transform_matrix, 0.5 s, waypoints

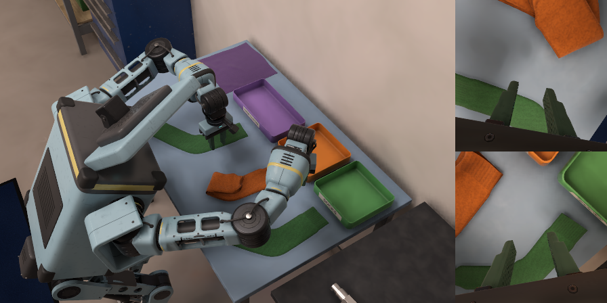R 622 -214 954, 0 0 -100, 84 -54 1, 44. L 463 62 935, 0 0 -100, -98 -18 0, 35. Base. Camera 85 -971 2167, 24 60 -76, 91 -41 -3
right matrix: 0.535 0.845 0.004 0.622 0.845 -0.535 -0.005 -0.214 -0.002 0.006 -1.000 0.954; gripper: 0.044
left matrix: 0.176 -0.984 0.004 0.463 -0.984 -0.176 0.000 0.062 0.001 -0.004 -1.000 0.935; gripper: 0.035
base: 0.000 0.000 0.000

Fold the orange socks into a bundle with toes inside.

right matrix: -0.025 1.000 0.005 0.637 1.000 0.026 -0.004 -0.093 -0.004 0.005 -1.000 0.919
left matrix: 0.601 -0.799 0.000 0.417 -0.799 -0.601 0.005 0.187 -0.004 -0.002 -1.000 0.941; gripper: 0.040
